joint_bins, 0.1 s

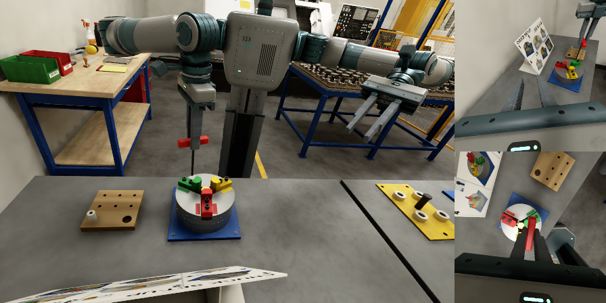R joints 89 29 -79 89 -91 101 117, 661 -152 254, 0 0 -100, -85 -53 0, 17. L joints 88 69 -80 119 -96 41 10, 657 247 353, 61 -57 -54, -68 -73 -1, 32. Torso joints 817. Base. Camera 1147 -49 567, -83 -2 -56, -10 99 12

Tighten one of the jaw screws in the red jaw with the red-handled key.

129 127 128 127 127 128 89 0 128 128 128 128 128 128 128 65 128 128 128 128
